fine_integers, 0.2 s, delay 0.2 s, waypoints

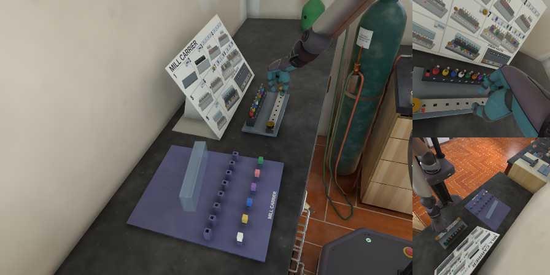R 518 -225 102, 0 0 -100, 89 -45 0, 11, tips 15 28 124, 16 65 125, 6 43 74, -10 40 66, -22 39 60. Base. Camera 339 593 673, 38 -63 -68, -90 -41 -13
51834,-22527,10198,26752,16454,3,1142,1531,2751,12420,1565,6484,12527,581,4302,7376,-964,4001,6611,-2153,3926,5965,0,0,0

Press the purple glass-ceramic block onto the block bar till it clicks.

50917,-10075,10330,25033,18954,-1,1091,1530,2795,12485,1565,6557,12573,572,4317,7403,-962,4050,6658,-2050,3925,5986,-19,-4,1
